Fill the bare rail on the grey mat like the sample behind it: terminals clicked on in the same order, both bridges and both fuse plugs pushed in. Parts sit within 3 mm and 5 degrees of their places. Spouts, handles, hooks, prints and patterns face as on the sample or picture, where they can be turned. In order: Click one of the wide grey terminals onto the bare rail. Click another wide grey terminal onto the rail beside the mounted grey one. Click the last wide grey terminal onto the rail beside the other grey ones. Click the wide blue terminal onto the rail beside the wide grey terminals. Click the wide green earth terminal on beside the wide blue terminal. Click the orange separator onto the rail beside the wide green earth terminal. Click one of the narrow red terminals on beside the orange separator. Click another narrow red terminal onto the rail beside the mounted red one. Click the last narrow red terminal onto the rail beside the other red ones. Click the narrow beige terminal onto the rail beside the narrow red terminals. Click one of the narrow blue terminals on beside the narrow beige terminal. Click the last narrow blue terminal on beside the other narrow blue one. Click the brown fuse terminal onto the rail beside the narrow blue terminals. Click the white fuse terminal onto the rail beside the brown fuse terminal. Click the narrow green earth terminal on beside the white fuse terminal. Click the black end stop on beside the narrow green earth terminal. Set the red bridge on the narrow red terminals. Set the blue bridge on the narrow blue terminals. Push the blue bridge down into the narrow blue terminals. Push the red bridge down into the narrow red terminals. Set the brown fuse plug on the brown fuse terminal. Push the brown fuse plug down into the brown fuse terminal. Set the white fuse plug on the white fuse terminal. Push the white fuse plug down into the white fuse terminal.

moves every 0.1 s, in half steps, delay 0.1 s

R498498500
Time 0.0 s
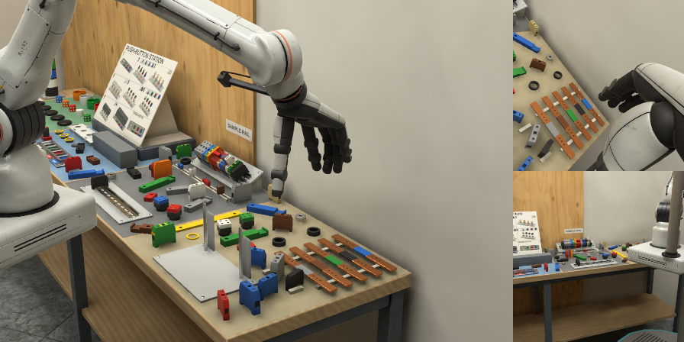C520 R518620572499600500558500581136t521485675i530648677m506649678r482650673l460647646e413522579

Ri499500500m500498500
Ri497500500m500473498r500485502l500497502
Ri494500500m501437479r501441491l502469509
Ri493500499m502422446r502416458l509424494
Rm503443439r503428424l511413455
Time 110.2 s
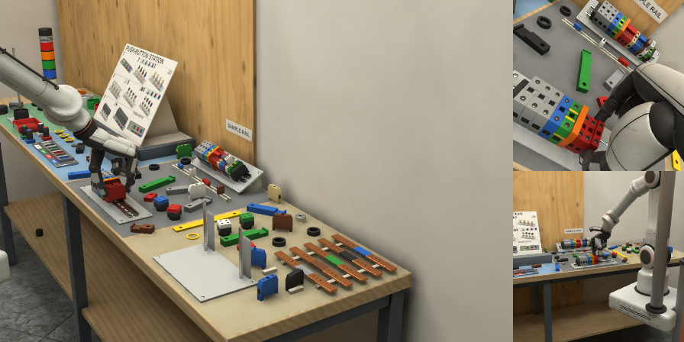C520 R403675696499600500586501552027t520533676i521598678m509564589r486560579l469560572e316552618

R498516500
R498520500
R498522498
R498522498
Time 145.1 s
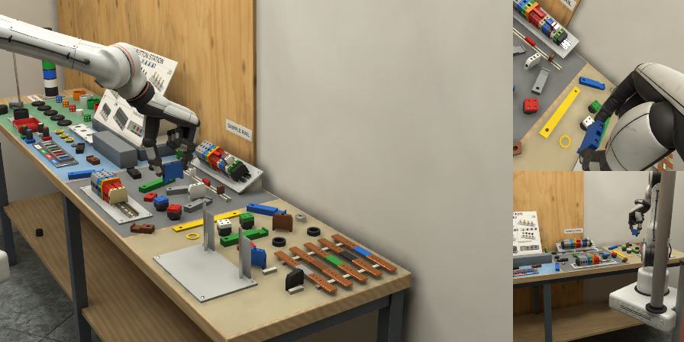C520 R444638642501600499581500559026t521534676i521599677m509564589r485561580l469559572e320552614

R427496586500504502500
R429498586
R429498586502502502500
R429498586502502502500
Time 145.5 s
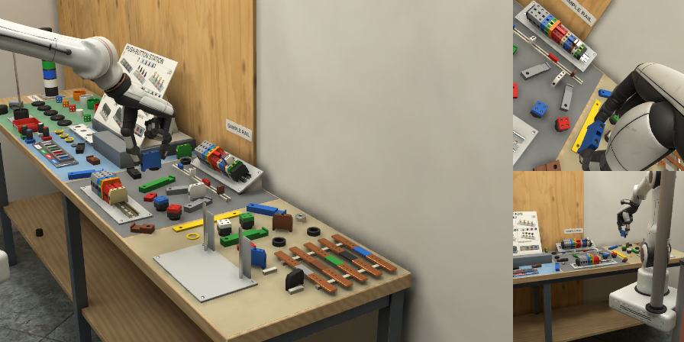C520 R429638661501600499582500557026t521534676i521599677m509564589r485561580l469559572e307552613

R429504586500504502500
R429516584
R434536579502502502500
R446558568502502502500
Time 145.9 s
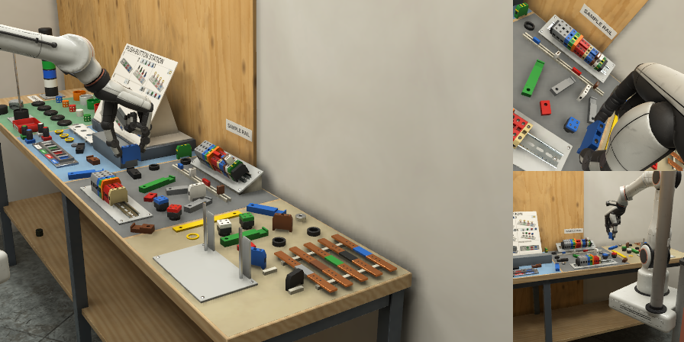C520 R414641679501600498584500555026t521534676i521599677m509564589r485561580l469559572e302552609

R457580555502502502500
R471592535502502502500
R482594520502502502500
R492582510t501527493r500501499
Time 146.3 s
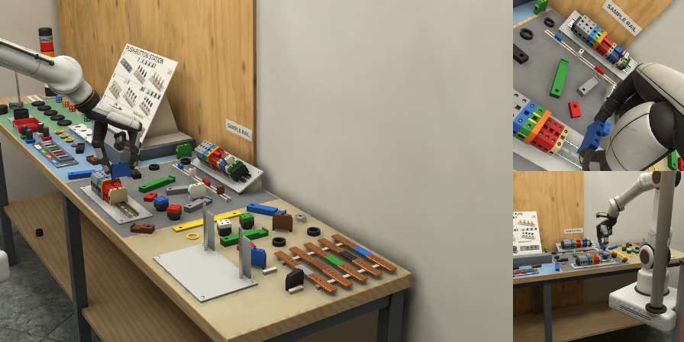C520 R407660688500600498584501554026t521534676i521599677m509564589r485561580l469559572e308552611

R495566505502502500500
R498546502
R498526500
R500510498
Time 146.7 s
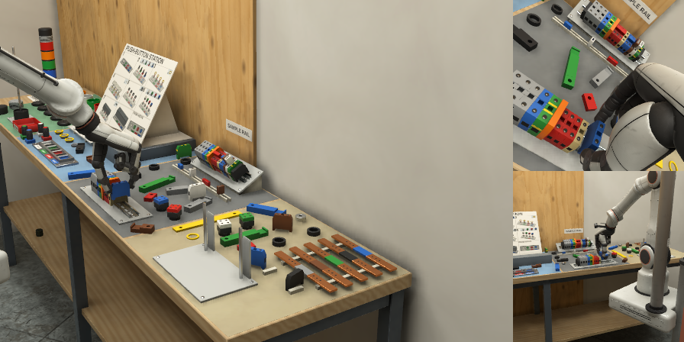C520 R407671689500600499585501553026t520534676i521599677m509564589r486561579l469559572e312552615

hold
hold
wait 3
R502498498
R503500497
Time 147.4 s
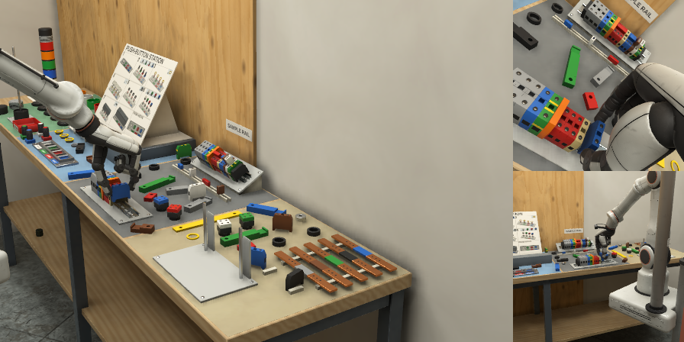C520 R407671689500600499585500553026t520534676i521599677m509564589r486561579l469559572e312552615

hold
hold
hold
R497502503500502500500
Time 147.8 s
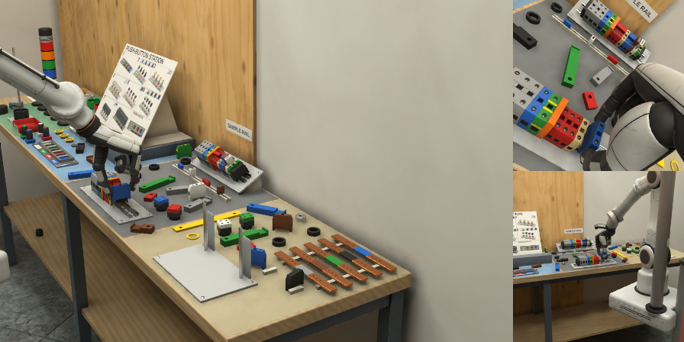C520 R407671689500600499585500553026t520534676i521599677m509564589r486561579l469559572e313552615

R494506508500504502500
R492510508500504502500
R493512506
R497512503
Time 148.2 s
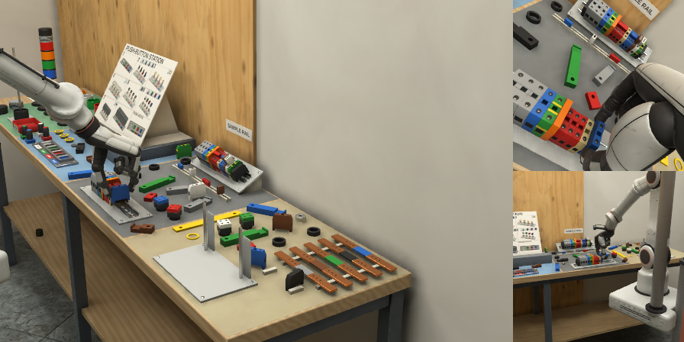C520 R406673690499600499586501551026t520534676i521599677m509564589r486561579l469559572e314552616

R498510500
R498512500
R498516500
R498518500
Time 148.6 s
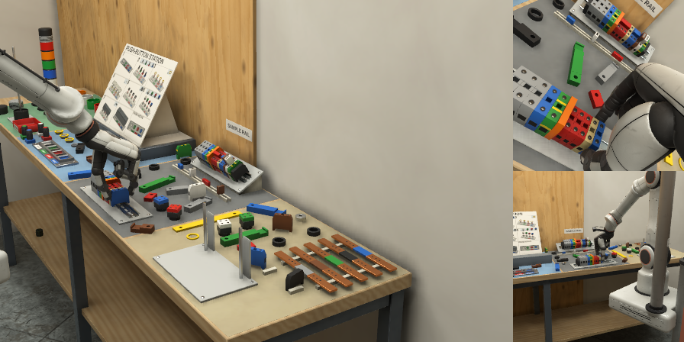C520 R406675691500600499586501551026t519534676i521599677m509564589r486561579l469559572e315552617

R498520500
R498522500t504526493
R498520498500500502500
hold
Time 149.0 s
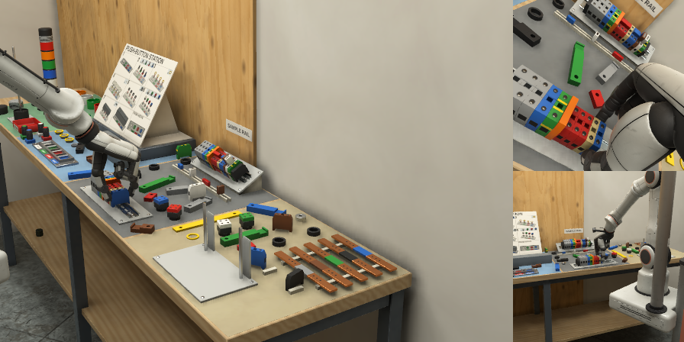C520 R406676691500600500586500551026t519534676i521598677m509564589r486561579l469559572e316552617

hold
R498506498
R500496498
R500494498
